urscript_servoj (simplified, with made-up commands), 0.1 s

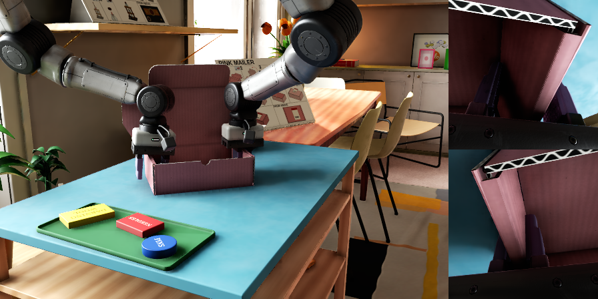R joints 14 40 -57 89 37 -67 14, 355 -268 32, 0 0 -100, -48 88 1, 9. L joints 31 3 -98 78 35 -78 117, 244 -67 31, -5 9 -99, -48 87 11, 46. Torso joints 553. Base. Camera -698 -441 341, 95 20 -25, 20 -98 0
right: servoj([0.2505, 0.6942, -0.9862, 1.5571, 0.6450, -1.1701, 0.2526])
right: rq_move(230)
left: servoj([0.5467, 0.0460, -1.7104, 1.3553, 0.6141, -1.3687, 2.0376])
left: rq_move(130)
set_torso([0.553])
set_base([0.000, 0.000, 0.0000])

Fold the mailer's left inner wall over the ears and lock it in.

right: servoj([0.2515, 0.6908, -0.9856, 1.5304, 0.6478, -1.1521, 0.2378])
right: rq_move(255)
left: servoj([0.5638, 0.0545, -1.7328, 1.3808, 0.6738, -1.4615, 2.0461])
left: rq_move(133)
set_torso([0.552])
